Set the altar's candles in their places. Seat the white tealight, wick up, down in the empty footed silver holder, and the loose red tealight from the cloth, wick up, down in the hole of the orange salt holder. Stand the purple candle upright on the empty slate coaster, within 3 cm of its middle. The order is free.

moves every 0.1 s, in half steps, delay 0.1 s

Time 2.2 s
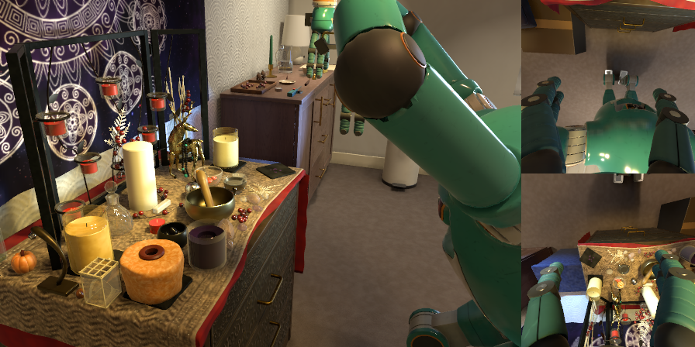C524 R543542523500600499468499405126t500425646i512574647m488574647e603520551 L547549429499600500532500595126t500575645i512426647m488426647e535520362

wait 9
L497500499t500499500i500501500m500501500
L490506498t500491500i500509500m500509500
L479514495t500488500i500512500m500512500
L460524491t500489500i500511500m500511500
L440534488t500491500i500511500m500511500
L425542485t500493500i500511500m500511500
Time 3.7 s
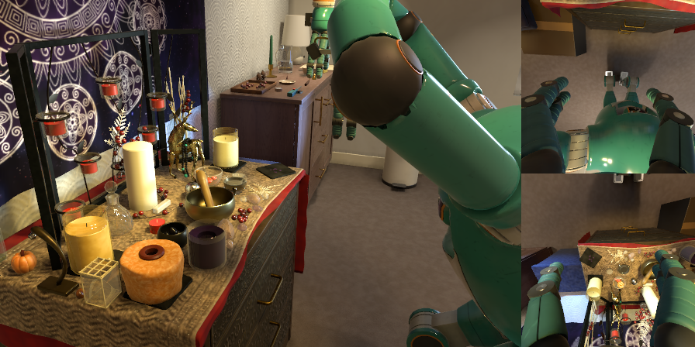C524 R543542523500600499468499405126t500425646i512574647m488574647e603520551 L543552428500600500532500595109t500564646i512437647m488437647e534523360

L417548482500502500500t500494500i500511500m500511500
L411550480500504500500t500494500i500511500m500511500e489534479
L411552480t500494499i500511497m500511497
L412552482499504503500t500493499i500511493m500511493
L412552482499506503500t500492499i500512487m500512487
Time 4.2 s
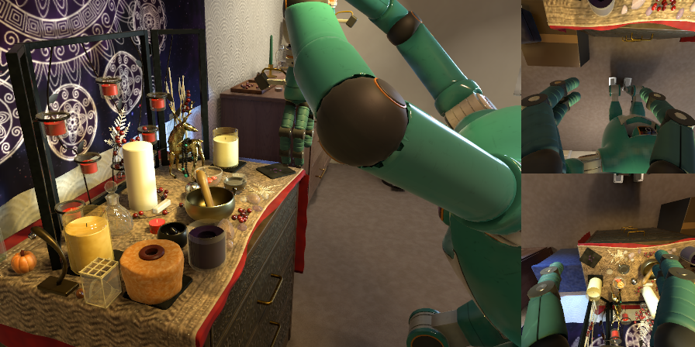C524 R543542523500600499468499405126t500425646i512574647m488574647e603520551 L520564424501600500534500594084t500554646i512453646m488453646e530533355

L412550482t500491497i500505493m500505493
L413550479501504502500t500491494i500504493m500504493
L413552479t500491491i500502496m500502496e489522501
L411552480500504500500
L412550482498504501500t500496494
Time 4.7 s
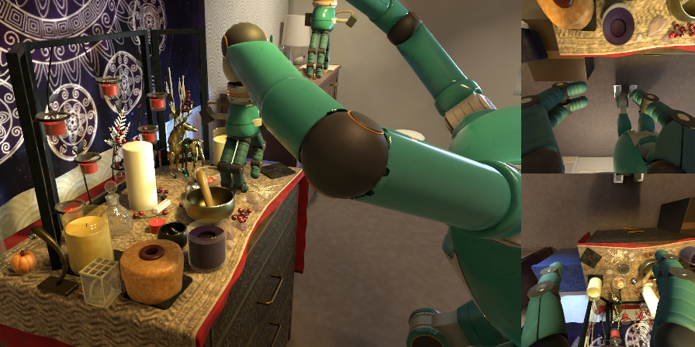C524 R543542523499600499468499405126t500425646i512574647m488574647e603520551 L496578419500600500537500593058t500541640i512465634m488465634e526541354

L412552482499504503500t500497495
L414550481501504502500t500497499i500501500m500501500
L417548482501504502500t500498502i500503499m500503499
L422544484t500499499i500501500m500501500
L430540486499502503500i500499500m500499500
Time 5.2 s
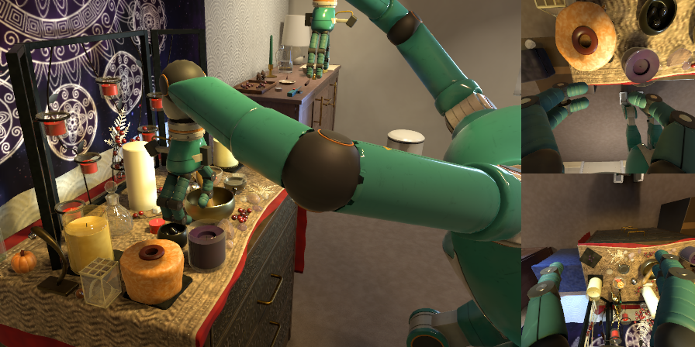C524 R543542523500600499468499405126t500425646i512574647m488574647e603520551 L472592414501600500541500591051t500535634i512467633m488467633e521549360

L443534489t500500497
L455526492i500499500m500499500
L470518495
L483510498
L493504499
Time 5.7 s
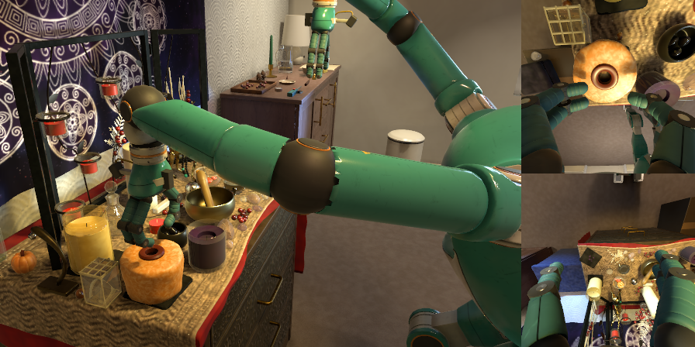C524 R543542523500600499468499405126t500425646i512574647m488574647e603520551 L458601412500600500542500591050t500534632i512467632m488467632e518554369

hold
hold
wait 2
L497506499
L496514500
L494524501
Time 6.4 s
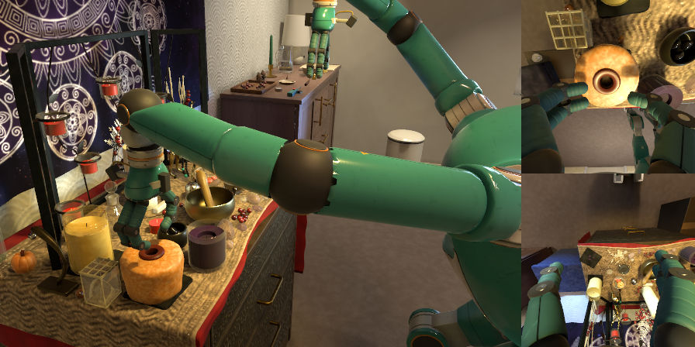C524 R543542523500600499468499405126t500425646i512574647m488574647e603520551 L456602411500600500542500591050t500534632i512467632m488467632e517554369

L493530499
L493532499
L496528500
L498518501
L500510500
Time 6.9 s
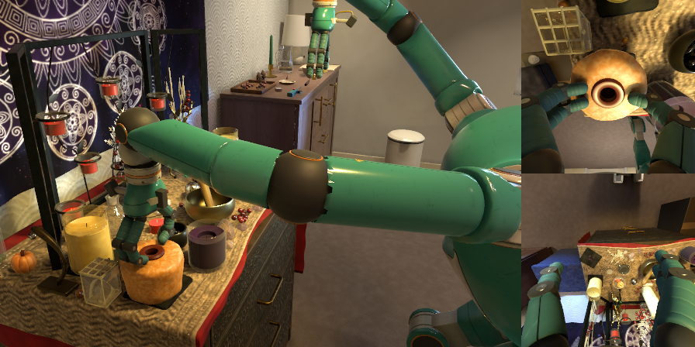C524 R543542523500600499468499405126t500425646i512574647m488574647e603520551 L455609412500600500542500591050t500534631i512467632m488467632e517558370

L500508500
hold
Lt500496499i500504499m500504499
Lt500495499i500505499m500505499
hold
Li500504499m500504499
Lt500495500i500505500m500505500
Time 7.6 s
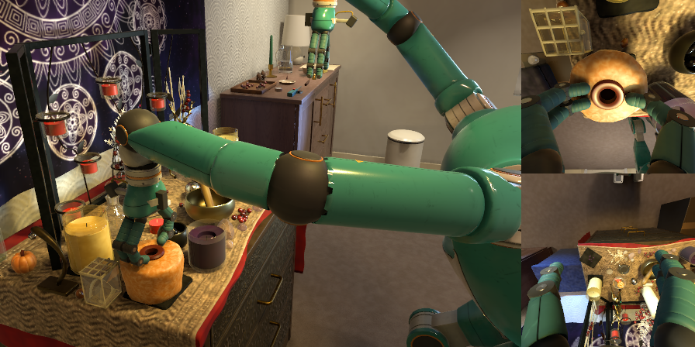C524 R543542523500600499468499405126t500425646i512574647m488574647e603520551 L455610412500600500542500591043t500530630i512470631m488470631e516558370

Lt500493500i500505500m500505500
Lt500499500i500501500m500501500
Lt500498499i500501499m500502499
Lt500497498i500502498m500503498
Lm500503499
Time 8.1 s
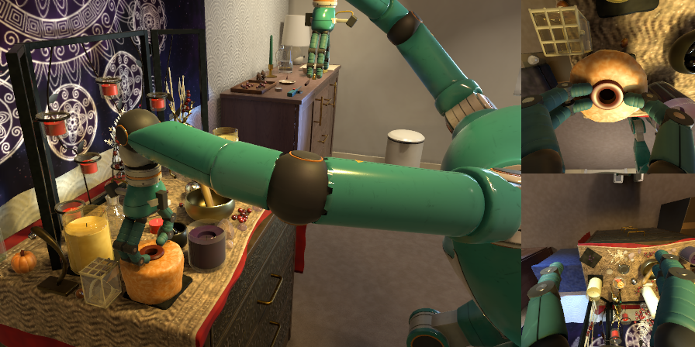C524 R543542523500600499468499405126t500425646i512574647m488574647e603520551 L455610412500600500542500591039t500529630i512472631m488472631e516558370

Li500503499
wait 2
L500500500
L500498500
L500494500
L502488499
L504486498
L507486496e505484493
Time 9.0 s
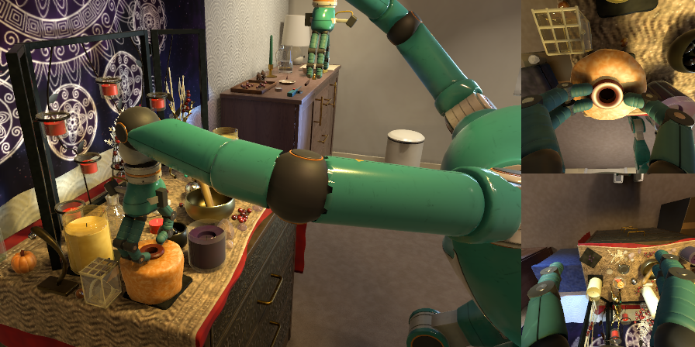C524 R543542523500600499468499405126t500425646i512574647m488574647e603520551 L455609411500600500542500591038t500528629i512473630m488472630e517557370

L517490494
L524492490
L529496487
L533500485
L529506487
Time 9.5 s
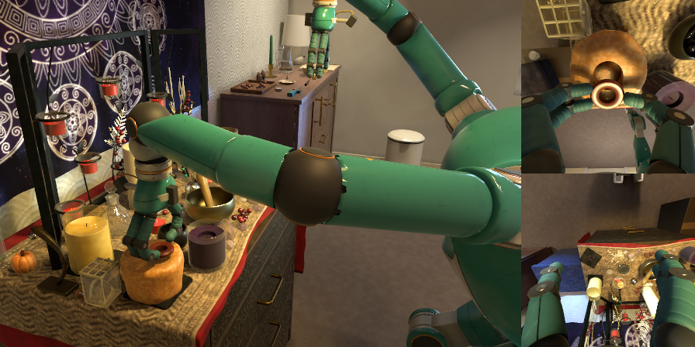C524 R543542523500600499468499405126t500425646i512574647m488574647e602520551 L461606409499600500542500591038t500528629i512473630m488472630e519555363

L522508491
L512510494
L507508496
L502506499
L500504500
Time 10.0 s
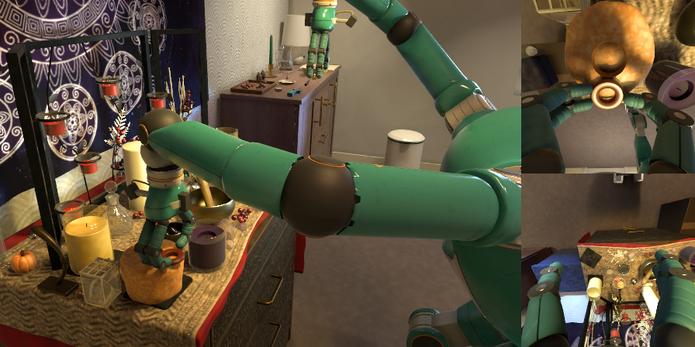C524 R543542523500600499468499405126t500425646i512574647m488574647e602520551 L465608407499600500542500591038t500528629i512473630m488472630e521555357

hold
L500504500
hold
hold
Lt500498500i500501500m500502500
Lt500501500i500501500m500501500
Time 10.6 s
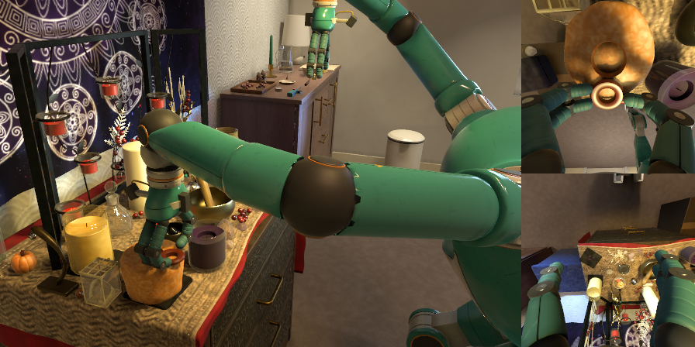C524 R543542523500600499468499405126t500425646i512574647m488574647e602520551 L465609407500600500542500591038t500528629i512472630m488472631e521555357

Lt500502500i500498500m500498500
Lt500503500i500497500m500497500
Lt500504501i500495501m500495501
hold
Lt500503501
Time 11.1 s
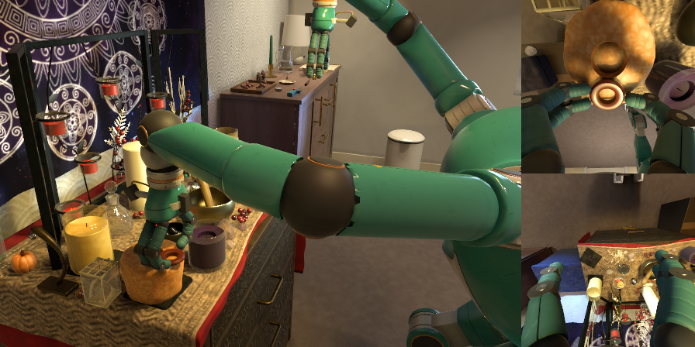C524 R543542523500600499468499405126t500425646i512574647m488574647e602520551 L465609407500600500542500591044t500531629i512470631m488469631e521555357

Lt500502501
hold
hold
L500496500
L499488503
L496480513503500501500t500499499i500501499m500501499
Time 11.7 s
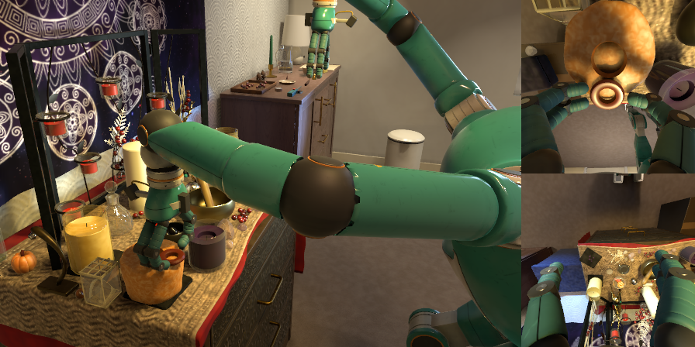C524 R543542523500600499468499405126t500425646i512574647m488574647e602520551 L465608407500600500542500591049t500534630i512468631m488467632e521555357

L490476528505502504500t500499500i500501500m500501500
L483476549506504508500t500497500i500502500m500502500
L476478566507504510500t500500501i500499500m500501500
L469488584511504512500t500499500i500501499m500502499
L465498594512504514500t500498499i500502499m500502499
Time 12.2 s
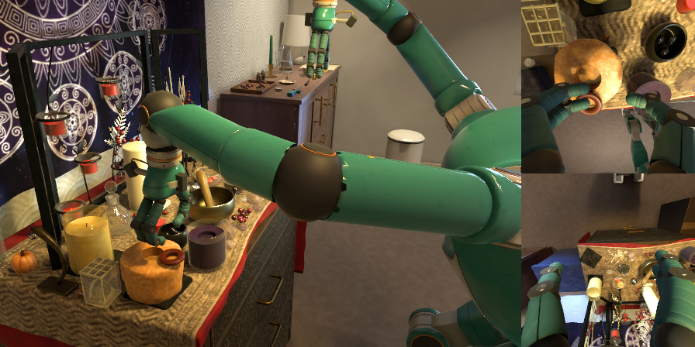C524 R543542523500600499468499405126t500425646i512574647m488574647e602520551 L461602419494600505544498590046t500532631i512468631m488468632e519553364

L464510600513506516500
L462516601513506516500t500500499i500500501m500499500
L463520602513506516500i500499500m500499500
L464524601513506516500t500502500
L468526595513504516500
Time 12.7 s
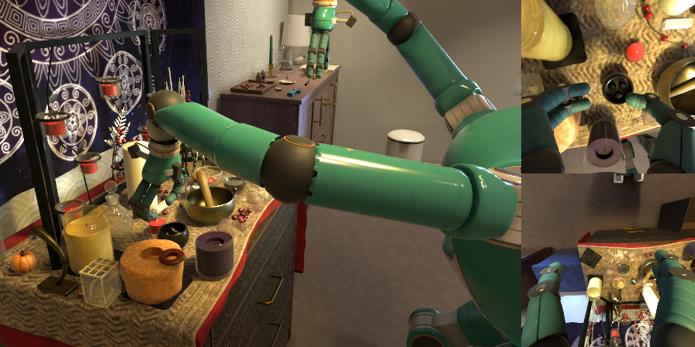C524 R543542523500600499468499405126t500425646i512574647m488574647e602520551 L451606447482597518549493587045t500531629i512469631m488469631e515557383

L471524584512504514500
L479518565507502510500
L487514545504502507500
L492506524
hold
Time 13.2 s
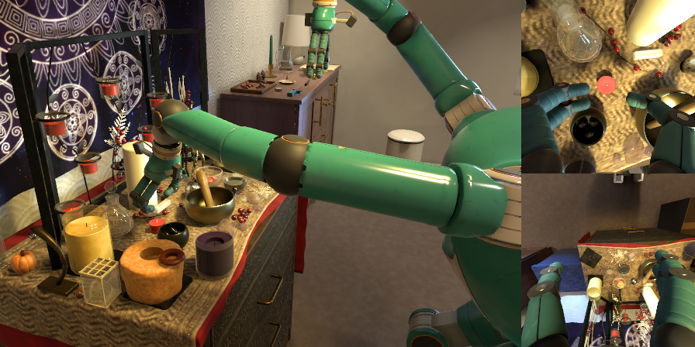C524 R543542523500600499468499405126t500425646i512574647m488574647e602520551 L445611466474593525552492585046t500532629i512469630m488469631e516562401

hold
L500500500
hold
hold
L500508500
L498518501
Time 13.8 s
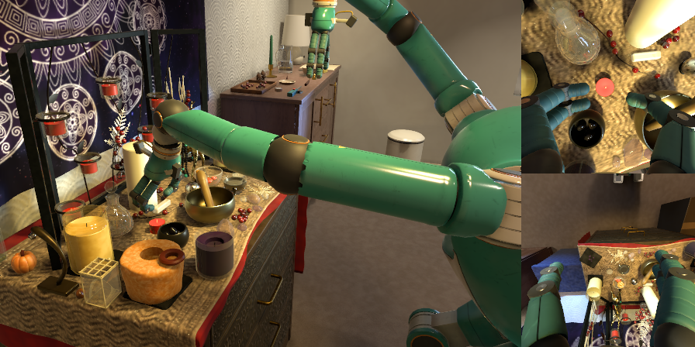C524 R543542523500600499468499405126t500425646i512574647m488574647e602520551 L445611466474593525552492585046t500532629i512469630m488469631e516563402

L496532502
L495542503
L495546503
L496546502
L498538501
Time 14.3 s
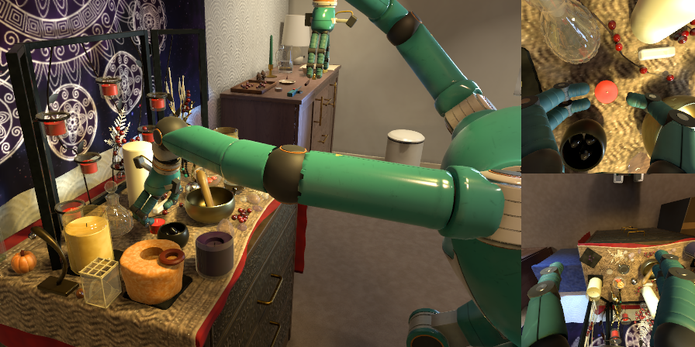C524 R543542523500600499468499405126t500425646i512574647m488574647e602520551 L444621467474593525552492585046t500532629i512469630m488469631e516567403

L500530500
L500518500
L498510501
hold
hold
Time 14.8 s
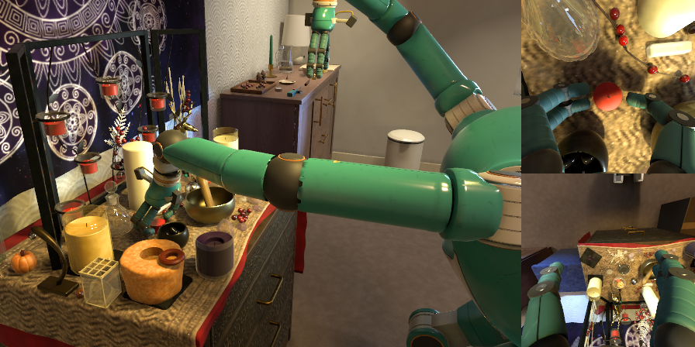C524 R543542523500600499468499405126t500425646i512574647m488574647e602520551 L443627467474593525552492585046t500532629i512469630m488469631e516571404

hold
Lt500493500i500505500m500505500
hold
Lm500505500
Lt500497500i500505500m500505500
Lt500498500i500505500m500505500
Lt500501500i500505500m500505500
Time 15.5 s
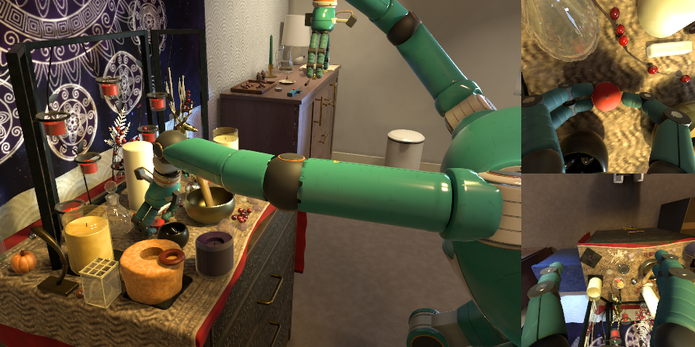C524 R543542523500600499468499405126t500425646i512574647m488574647e602520551 L443627467474593525552492585034t500526630i512474630m488474631e516571404

Lt500501499i500500499m500501499
Lt500498498i500500499m500502499
Lm500501499
Lt500496499i500502500m500503499
Li500503500
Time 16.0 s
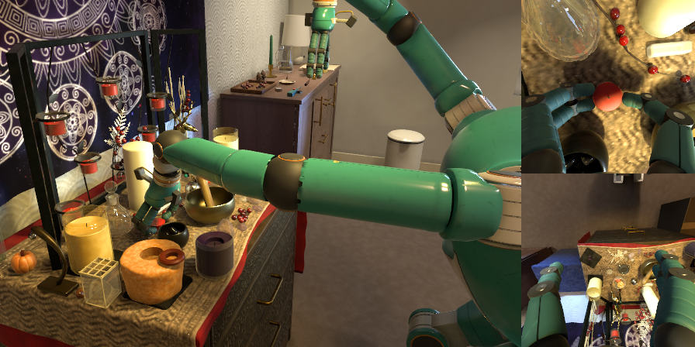C524 R543542523500600499468499405126t500425646i512574647m488574647e602520551 L443627467474593525552492585033t500526629i512476630m488476631e516571404

hold
hold
L502494499
L501486497
L498472492
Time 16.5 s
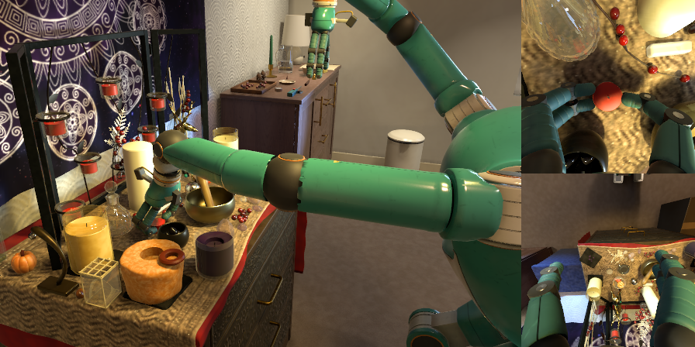C524 R543542523500600499468499405126t500425646i512574647m488574647e602520551 L444627467474593525552492585032t500526629i512476631m488476631e516571404

L500458487
L504442473
L509434457
L515434438e498452418
L522440424502500499500e500460403
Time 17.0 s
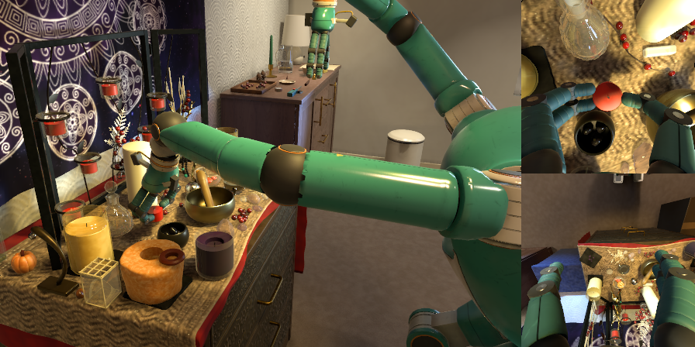C524 R543542523500600499468499405126t500425646i512574647m488574647e603520551 L444614461473593525552492585032t500526629i512476631m488476631e515564395

L528452414e508468393
L533464407
L536468403
L537474402
L537478402
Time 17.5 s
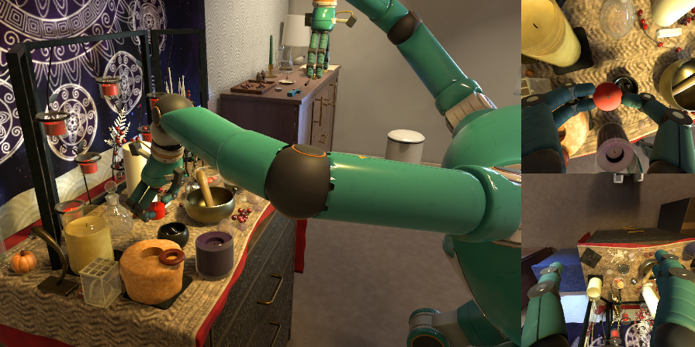C524 R543542523500600499468499405126t500425646i512574647m488574647e603520551 L452601437473593526552492585032t500526629i512476631m488476631e518555366

L536480403
L533484411
L529488425
L519492445
L512496467
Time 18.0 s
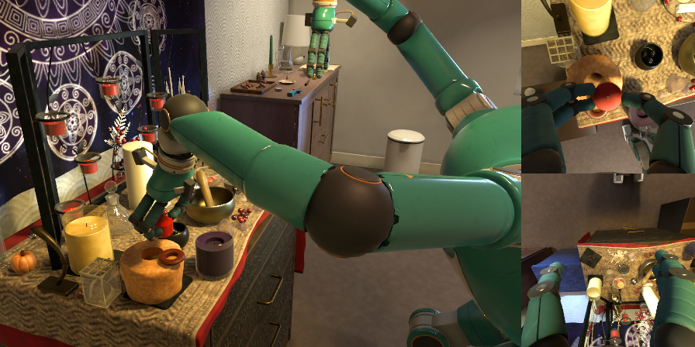C524 R543542523500600499468499405126t500425646i512574647m488574647e603520551 L461596412472593526552492585032t500526629i512476631m488476631e528553343

L506498486499500498500
hold
hold
hold
hold
L493502504t500498500i500503498
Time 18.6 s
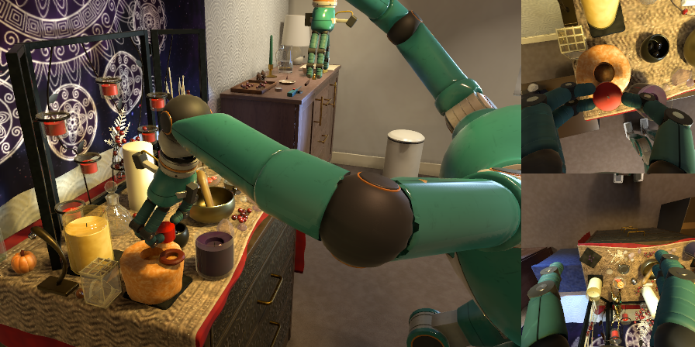C524 R543542523500600499468499405126t500425646i512574647m488574647e603520551 L462596408473593526552492585032t500526629i512476631m488476631e530553340

L484506508
L474514511
L469520514
L473526514
L479530511
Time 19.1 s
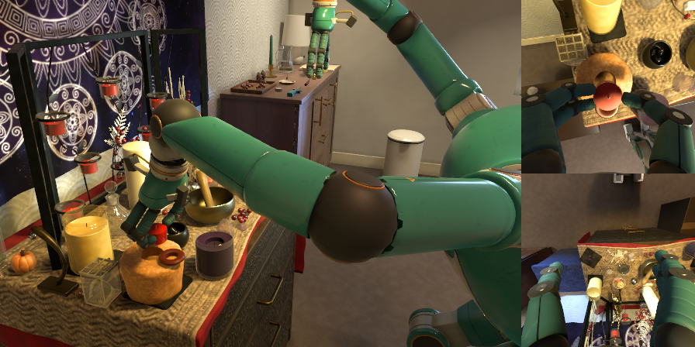C524 R543542523500600499468499405126t500425646i512574647m488574647e603520551 L457598410474593526552492585032t500526630i512477630m488477631e527554344

L488532506
L496530502
L500524500
L502518499e503500496
L502514499e500496500
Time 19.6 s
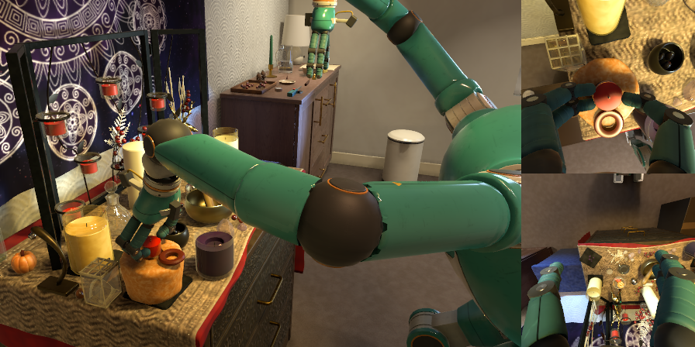C524 R543542523500600499468499405126t500425646i512574647m488574647e603520551 L454606412473593526552492585032t500526630i512477630m488477631e525558346

L500506500
hold
hold
L498504501
hold
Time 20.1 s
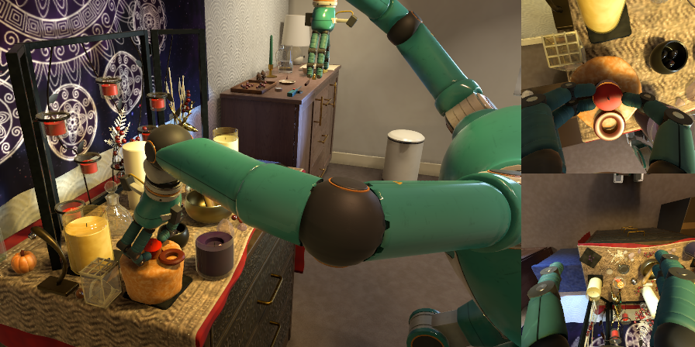C524 R543542523499600499468499405126t500425646i512574647m488574647e603520551 L455608412473593526552492585032t500526629i512477629m488477631e525557346

hold
L500502500
L500500500499500498500
L500498500495500494500
L498496501489500492500i500501501
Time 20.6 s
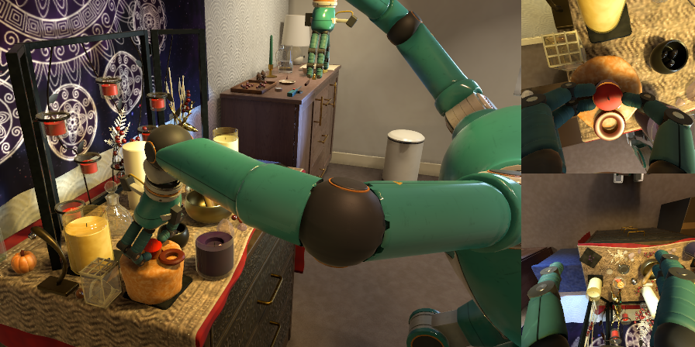C524 R543542523500600499468499405126t500425646i512574647m488574647e603520551 L455608412474593526552492585031t500526629i512477629m488477630e525557346

L498494501486500491500
L500494500486500489500
L500496500487500489500
L499496503491500491500t500496499i500503499m500503499
L499498503495500496500
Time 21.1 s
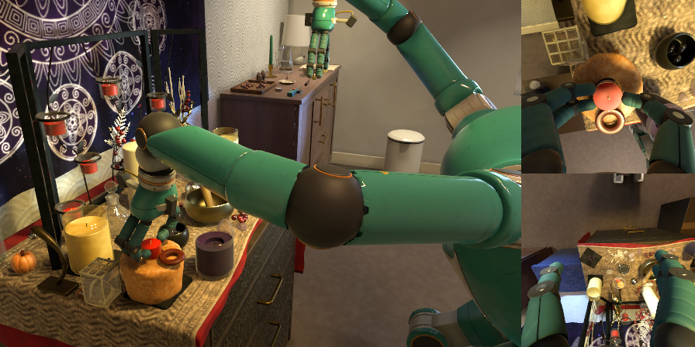C524 R543542523500600499468499405126t500425646i512574647m488574647e603520551 L455607411482597515552496585032t500526630i512476630m488477631e522556354

hold
hold
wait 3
L499502498
L500506500
L500508500
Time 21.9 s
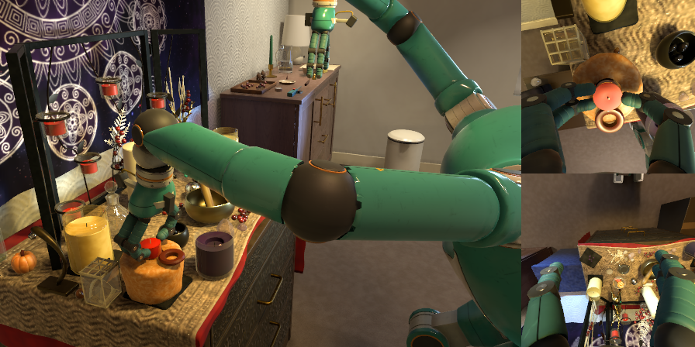C524 R543542523500600499468499405126t500425646i512574647m488574647e603520551 L455607411484598513552497586031t500525630i512477630m488477631e521556356

L500510500
L500510500
L500506500
L500502500
hold
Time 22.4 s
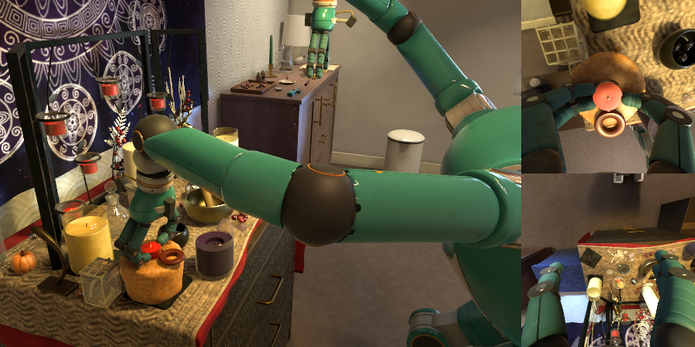C524 R543542523500600499468499405126t500425646i512574647m488574647e603520551 L455609411484598513552497586031t500525630i512477630m488477631e521557356

hold
Lt500498499i500501499m500502499
Lt500501500i500501500m500501500
Lt500502500i500498500m500498500
Lt500503500i500497500m500497500
Lt500504500i500495500m500495500
Lm500495500
Li500497500
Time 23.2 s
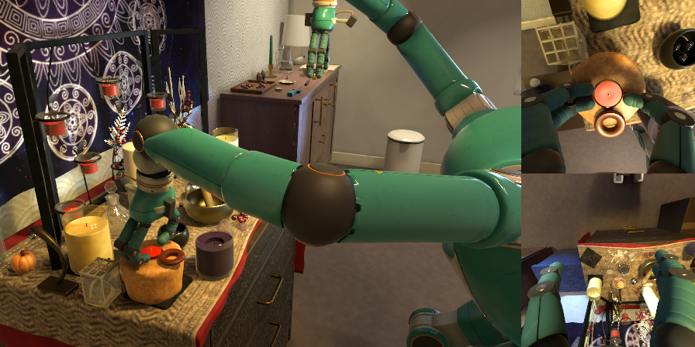C524 R543542523500600499468499405126t500425646i512574647m488574647e603520551 L455609411484598513552497586037t500529630i512474630m488474631e521557356

L500502500m500498500
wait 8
Lm500499501
hold
hold
hold
hold
R494508501500496500500t500508500i500492500m500492500 L501496497
R487518505500490500500t500512500i500488500m500488500 L503490496
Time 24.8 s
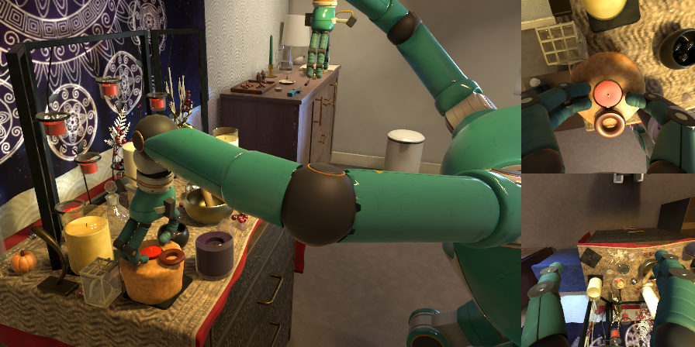C524 R543542523500600499468499405126t500425646i512574647m488574647e603520551 L455609412484598513552497586043t500531630i512471631m488471630e521557356

R476532510500482500500t500511500i500489500m500489500 L503480489500500500500m500499500
R466544513500476500500t500509499i500490499m500490499 L507470478499500498500
R456556516500470500500t500507500i500489500m500489500 L511462461498500496500
R450564517500466500500t500506500i500489500m500489500 L516458444
R450568517500464500500t500506500i500488500m500488500 L522456433496500497500
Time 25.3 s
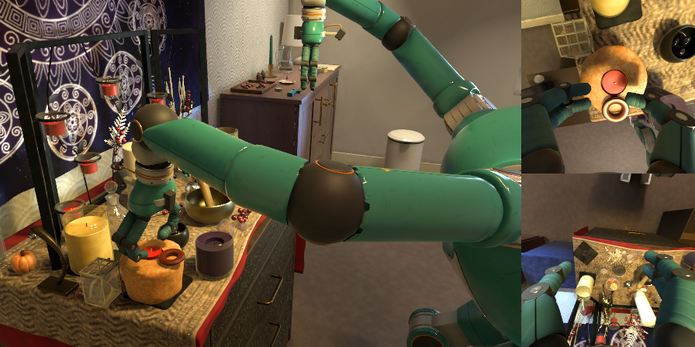C524 R535552526500600499486499401100t500440646i512557647m488557647e598524552 L456603406485598512552497586043t500531630i512471631m488470631e523554352

R451568518501462502500t500507500i500489498m500489498 L525454422495500496500
R449568519501462502500t500507499i500489493m500489493 L528452418497500495500
R448566518500464500500t500508499i500488487m500488487 L529452416497500495500
R448566518500464500500t500508498i500488486m500488486e470526493 L528454414497500495500
R449568519501464502500t500509494i500496493m500496493e470526493 L529458416495500496500
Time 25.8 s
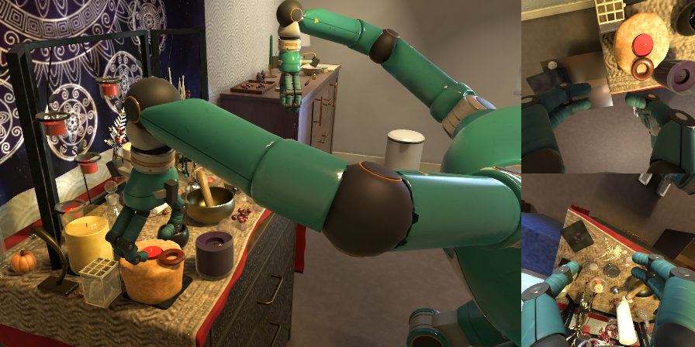C524 R521570531500600499521499402071t500450645i512539641m488539641e590533552 L463590385488599509552498586043t500531630i512471631m488470631e531550340

R451568518501464502500t500509491i500497495m500497495e466528491 L526462424495500496500
R451568518500462500500t500511488 L523468434
R448568518500462500500t500510493i500499499m500499499 L514478452498500496500
R449568515501464502500t500509500i500494498m500494498 L510484470
R450570517501464502500t500498501i500499500m500499500 L504494487
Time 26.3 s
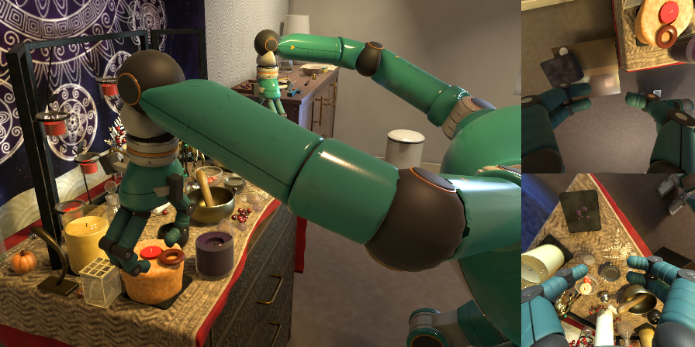C524 R507589536501600499553499415049t500466633i512531631m488531631e580541549 L469581366491599507552498586043t500531630i512471631m488470631e538548332

R452568516501464502500t500500496
R452566516503464501500t500503496i500497499m500497499
R454564515502466499500t500500497i500502500m500502500 L500500500
R461556511500470500500t500500498
R469544509501476502500
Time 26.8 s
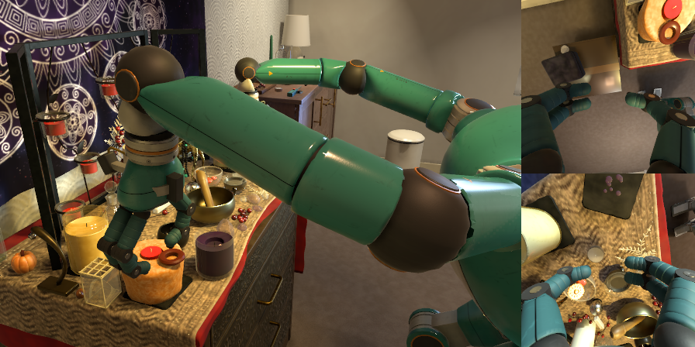C524 R494607540501600500578499437042t500469631i512528630m488528630e569553541 L470580364492599507552499586043t500531630i512471631m488470631e538548331

R479528506501484502500
R487518505501490502500
hold
hold
R500500500500500500500
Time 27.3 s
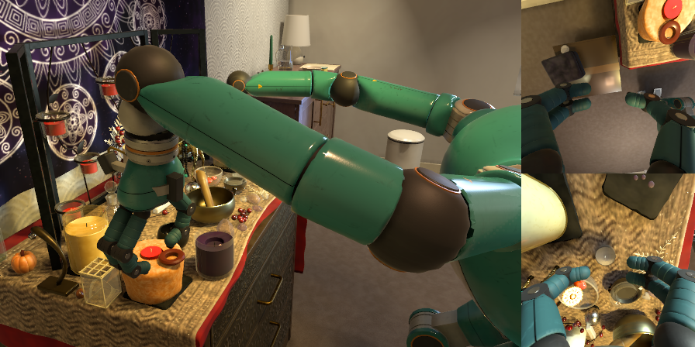C524 R489615542500600500586500449046t500468629i512531630m488531630e564559536 L470580364492599507552499586043t500531630i512471631m488470631e538548331

hold
hold
hold
R500506500
R497514499
R496526500
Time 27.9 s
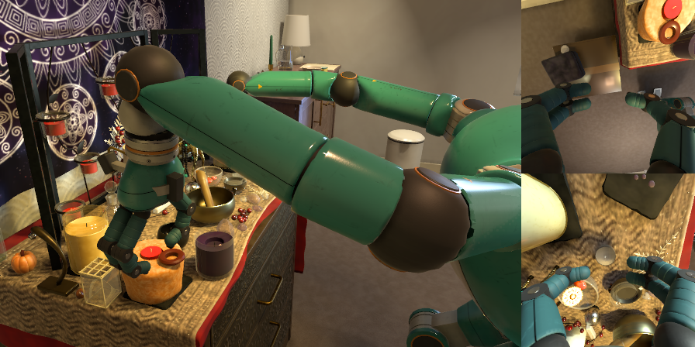C524 R489615542500600500586500449046t500468629i512531630m488531630e564559536 L470580364492599507552499586043t500531630i512471631m488470631e538548331

R494536501
R494542501
R496542500
R498534501
R498522501
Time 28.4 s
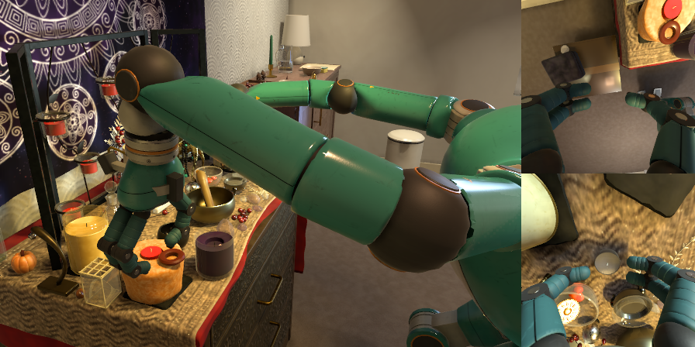C524 R488625542500600500586500449046t500468629i512531630m488531630e562565535 L470580364492599507552499586043t500531630i512471631m488470631e538548331

R498514501
R500510500
R500504500
hold
Rt500506500i500496500m500496500
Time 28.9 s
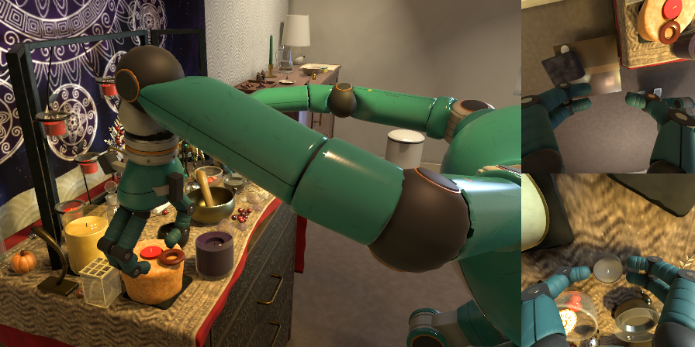C524 R487629542500600500586500449046t500468629i512531630m488531630e562567535 L470580364492599507552499586043t500531630i512471631m488470631e538548331

Ri500495500m500495500
Rt500506500
Ri500495500m500495500
Rt500502500i500495500m500495500
Rt500502500i500495500m500495500
